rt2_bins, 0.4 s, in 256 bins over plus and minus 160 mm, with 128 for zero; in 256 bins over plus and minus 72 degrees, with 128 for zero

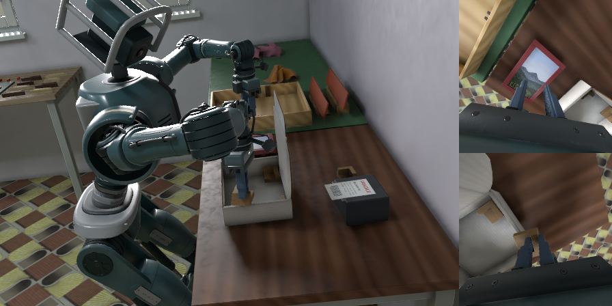R 311 -170 118, -2 -14 -99, -28 -95 14, 13. L 360 279 154, 1 0 -100, 42 -91 0, 32. Base. Camera 321 -1170 747, -3 89 -46, 99 -3 -12

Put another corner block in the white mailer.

0 117 170 123 126 129 152 229 128 128 128 128 128 128 180 128 128 128
